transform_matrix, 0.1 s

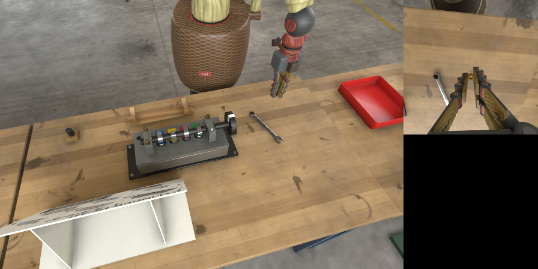R 343 300 72, 1 1 -100, -49 87 1, 11. Base. Camera 1026 107 705, -57 -8 -82, -14 99 -1
matrix: -0.870 -0.492 0.009 0.343 -0.492 0.870 0.012 0.300 -0.014 0.006 -1.000 0.072; gripper: 0.011
base: 0.000 0.000 0.000

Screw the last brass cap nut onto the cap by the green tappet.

matrix: -0.611 -0.792 0.009 0.375 -0.792 0.611 0.007 0.271 -0.011 -0.003 -1.000 0.120; gripper: 0.000
